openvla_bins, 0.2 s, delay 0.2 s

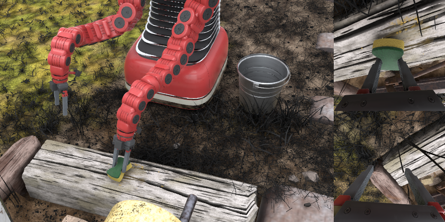R -463 -16 1769, -11 83 54, 56 50 -66, 80. L -196 232 1664, -20 92 35, 85 34 -40, 37. Camera 1342, -2 -74 -67

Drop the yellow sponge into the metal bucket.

128 128 128 128 128 128 255 111 119 142 128 128 128 112
